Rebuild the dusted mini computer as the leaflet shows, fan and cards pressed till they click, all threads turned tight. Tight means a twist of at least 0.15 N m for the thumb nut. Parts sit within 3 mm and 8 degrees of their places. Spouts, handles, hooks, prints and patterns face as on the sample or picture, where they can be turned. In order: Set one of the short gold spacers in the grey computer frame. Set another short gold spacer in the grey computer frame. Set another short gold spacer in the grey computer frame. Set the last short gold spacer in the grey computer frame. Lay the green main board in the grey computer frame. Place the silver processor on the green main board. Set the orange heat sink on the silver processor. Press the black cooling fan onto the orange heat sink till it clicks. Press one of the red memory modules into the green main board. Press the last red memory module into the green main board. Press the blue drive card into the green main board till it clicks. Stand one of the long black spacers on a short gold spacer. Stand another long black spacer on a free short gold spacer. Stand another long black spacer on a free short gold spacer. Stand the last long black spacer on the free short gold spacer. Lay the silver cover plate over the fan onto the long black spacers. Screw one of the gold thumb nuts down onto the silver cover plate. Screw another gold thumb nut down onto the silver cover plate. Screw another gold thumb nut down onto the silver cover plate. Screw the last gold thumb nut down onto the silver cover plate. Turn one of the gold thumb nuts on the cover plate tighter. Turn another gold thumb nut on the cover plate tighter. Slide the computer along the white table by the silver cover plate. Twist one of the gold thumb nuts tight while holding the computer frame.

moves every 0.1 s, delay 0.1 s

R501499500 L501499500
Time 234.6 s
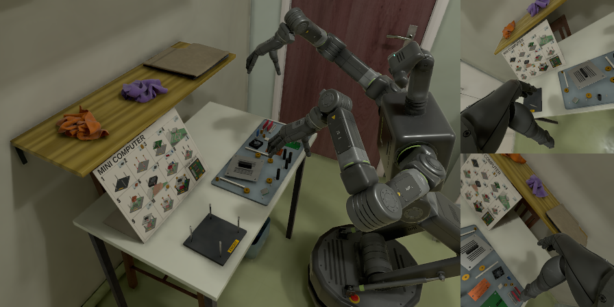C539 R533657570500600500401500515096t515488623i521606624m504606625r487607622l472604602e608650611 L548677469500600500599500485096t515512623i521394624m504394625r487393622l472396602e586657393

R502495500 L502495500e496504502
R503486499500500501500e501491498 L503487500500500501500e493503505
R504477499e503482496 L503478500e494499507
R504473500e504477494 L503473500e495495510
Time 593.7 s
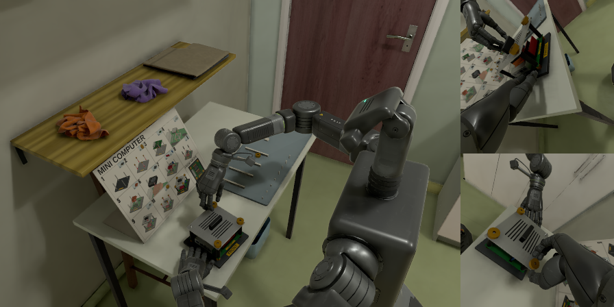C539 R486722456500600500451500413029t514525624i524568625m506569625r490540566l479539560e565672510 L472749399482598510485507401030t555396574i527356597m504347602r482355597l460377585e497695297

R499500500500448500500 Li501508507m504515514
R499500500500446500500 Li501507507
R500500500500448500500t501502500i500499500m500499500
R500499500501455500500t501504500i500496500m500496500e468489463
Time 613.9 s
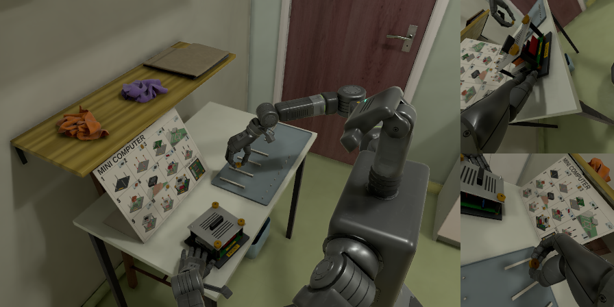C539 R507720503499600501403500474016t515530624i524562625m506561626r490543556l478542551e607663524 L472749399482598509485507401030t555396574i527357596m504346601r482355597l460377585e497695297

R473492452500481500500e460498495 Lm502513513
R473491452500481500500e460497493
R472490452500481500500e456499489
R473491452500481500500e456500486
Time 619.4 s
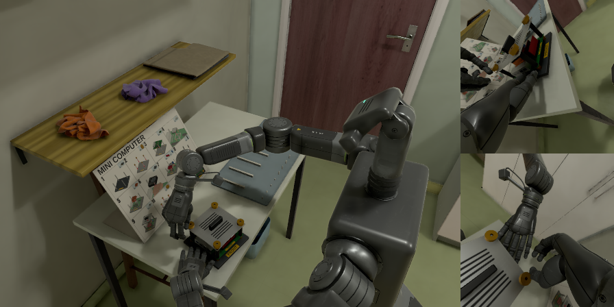C539 R463721427500600500464500407019t514532622i524567625m506566625r490543556l478542551e539670483 L472749398482598510485507401030t555396574i526357597m504346602r482355597l460377585e497695297

R503500515t498492501
R508500512t500492501m500501500 Lm503514513
R512501508t502492502 Li502508509
R514501503t504493502
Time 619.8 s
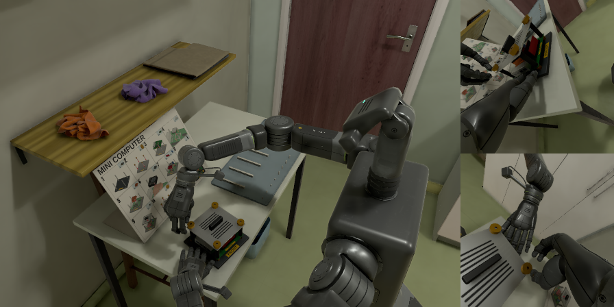C539 R466721432500600500464500407026t510526623i524567625m506566625r490543556l478542551e542671488 L472749399482598510485507401030t555396574i526356597m504347602r482355597l460377585e497695297

R514501497t505495502 Li502509509
R512500492t506498501 Li502510509
R506499489t504501500e500496500 Li503509508
R501500488t501503499 Li503508508
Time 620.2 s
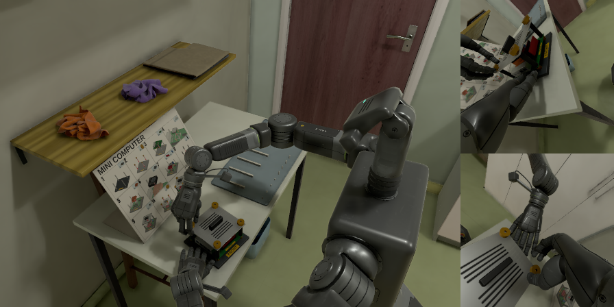C539 R470721430500600500464500407031t516520625i524567625m506567625r490543556l478542551e544671490 L472749399482598510485507401029t555396574i527357597m504347602r482355597l460377585e497695297

R496500488t499505499i500501500m500502500r500499502l500499501 Li502509508
R492500490t498506499
R488499495t497506499m500501500l500500501 Lm503513513
R486499500t495506499r500500501l501500502 Li502510509
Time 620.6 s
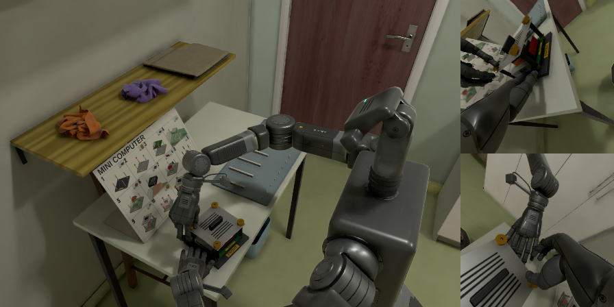C539 R469721425500600500464500407031t520522625i524568625m506568625r490542558l478541552e541670487 L472749399482598510485507401029t555396574i527357597m504347602r482355597l460377585e497695297

R486499506t492505499 Li502510510
R489499510t492501500 Li503510510
R494500513 Lm503513512
R498500515t496496501 Li503510510
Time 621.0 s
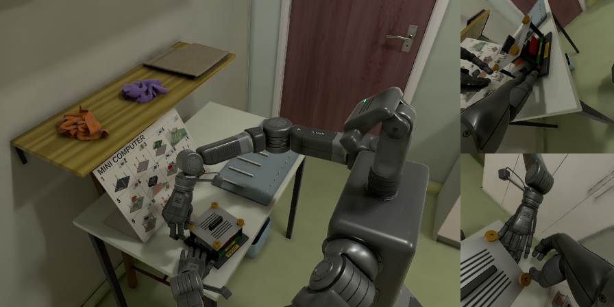C539 R463721427500600500464500407021t514532623i524568625m506568625r490542559l479541554e539671483 L472749398482598510485507401030t555396574i527357596m504346602r482355597l460377585e497695297

R504500515t497494501
R509500512t500494501r500500501 Lm503513513
R512500507t502495500
R513500502t505495501e507497511
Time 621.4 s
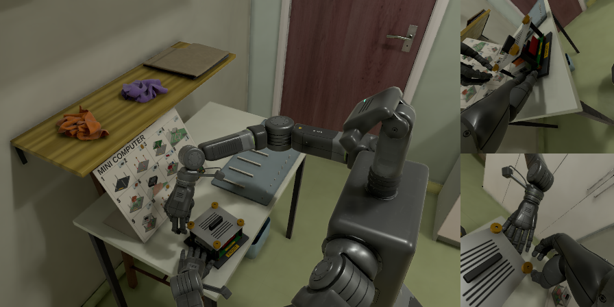C539 R465721432500600500464500407026t510527624i524568625m506568625r490542559l479541554e541671486 L472749399482598510485507401030t555396574i527357597m504346602r482355597l460377585e497695297

R509500500t505498500 Li502509510
Rt506500500
Rt504502500
Li502510510
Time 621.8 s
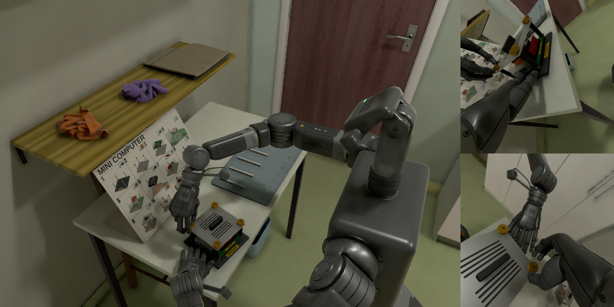C539 R468721432500600500464500407031t516522624i524568625m506568625r490542559l479541554e543670490 L472749398482598510485507401030t555396574i527356597m505346602r482355597l460377585e497695297

Rt502503500 Lm502513512
R504500497t501504500
R508500492
R506499489t500505499
R501499487t500506499 Li502510509
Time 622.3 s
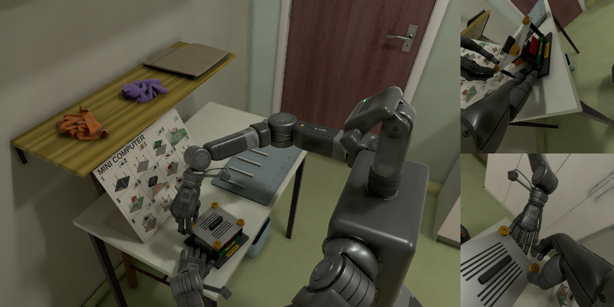C539 R470721431500600500464500407031t516522625i524568625m506568625r490542559l479541554e543670490 L472749399482598510485507401029t555396574i527357598m504347602r482355597l460377585e497695297

R496499488t499505499
R492500490 Li502508507
R488500495t497505499 Li502508508
R486500500
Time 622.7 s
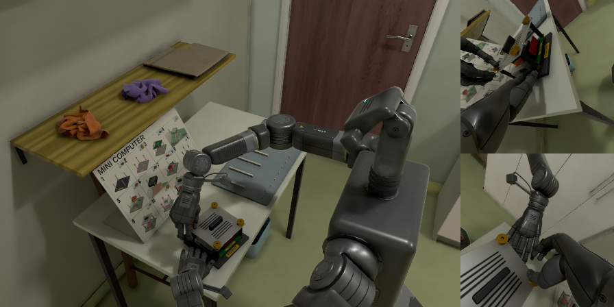C539 R468721425500600500464500407026t518527624i524568625m506568625r490542559l479541554e540671486 L472749398482598510485507401029t555396574i527357597m504347602r482355597l460377585e497695297

R487500506t495501500 Lm503512511
R490500510t496499500
R494500512t498497501r500499501l500499501
R498500514t498494501 Lm503513512
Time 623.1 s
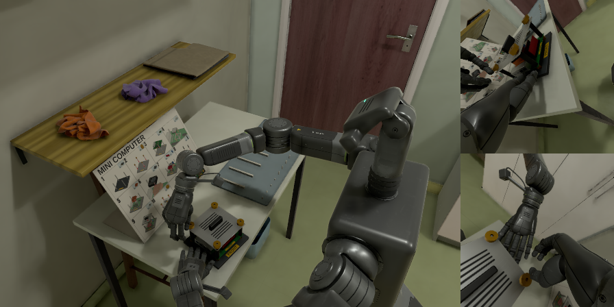C539 R464721426500600500464500407022t515531623i524568625m506568625r490542559l479541554e539671483 L472749398482598510485507401030t555396574i527356596m504346601r482355597l460377585e497695297

R504500515t499493501 Lm503513513
R509500512t500492501
R513500507t502492501e508497513
R514500502t503493501
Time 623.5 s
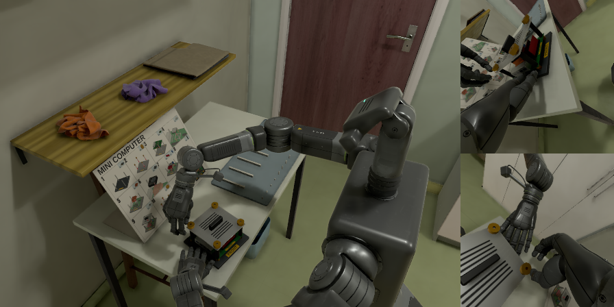C539 R464721432500600500464500407025t511528623i524568625m506568625r490541560l478540555e541671486 L472749398483598510485507401030t555396574i527356596m504346601r482355597l460377585e497695297

R514500497t505496501 Li502510510
R512500492
R507500489t503502501
R502500487t502504500
